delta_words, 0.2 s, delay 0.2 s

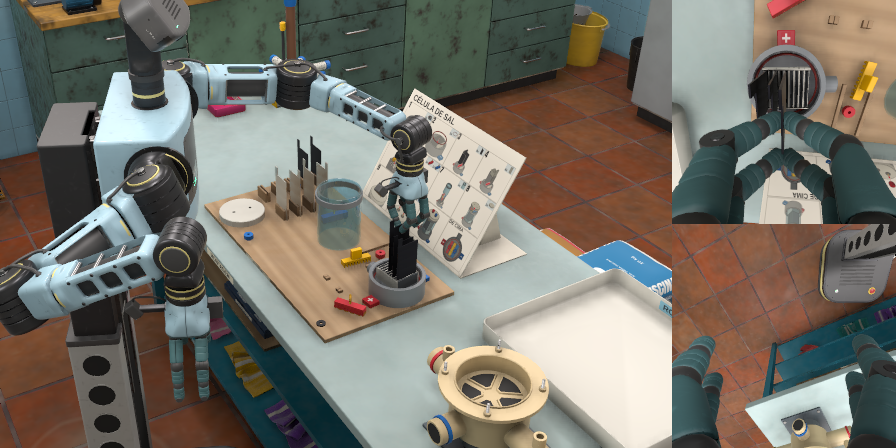R -223 930 1062, 0 100 0, -10 0 100, 112, tips 19 -66 131, 19 66 131, -19 66 131, -19 -66 131. L 159 1055 1673, 0 100 0, -59 0 81, 0, tips 19 5 130, 19 -7 131, -19 -5 130, -19 4 130. Base. Camera 1248, 0 53 85, 100 0 0

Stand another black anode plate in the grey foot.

R right 0t500500500i500500500m500500500r500500500 L left 1 away 1 open 1t500481489i500533476m500530479r500471478 B500500500
